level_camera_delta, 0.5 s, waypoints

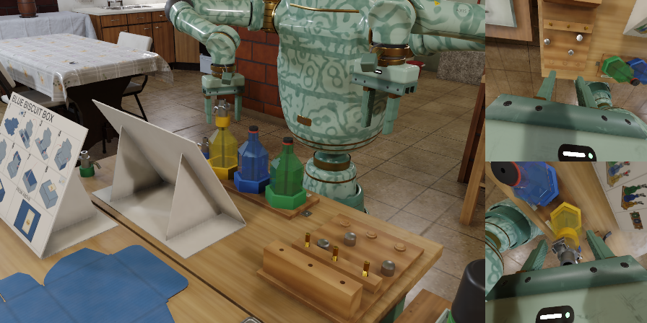R -52 401 1181, -1 100 -1, -93 -1 -37, 75. L 263 283 798, -2 100 0, -62 -1 78, 39. Base. Camera 590, 0 42 91, 100 -1 0

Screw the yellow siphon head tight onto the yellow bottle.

R504500501501500500500 B500500500
